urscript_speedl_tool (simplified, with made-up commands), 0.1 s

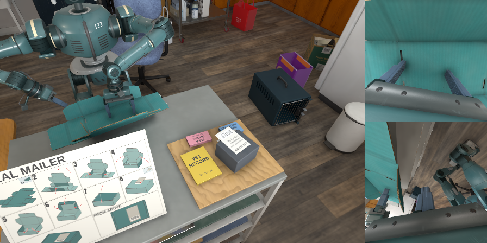R -557 722 805, 53 82 22, -78 37 50, 0. L -281 740 770, 5 98 -20, -96 0 -27, 100. Base. Camera 757, 0 72 69, 100 0 0

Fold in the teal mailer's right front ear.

right: speedl(in_tool([0.055, -0.082, 0.010, -0.11, -0.09, -0.21]), a=5)
right: rq_move(255)
left: speedl(in_tool([0.008, -0.001, 0.003, 0.00, 0.00, 0.00]), a=5)
left: rq_move(24)
set_base([0.000, 0.000, 0.00])
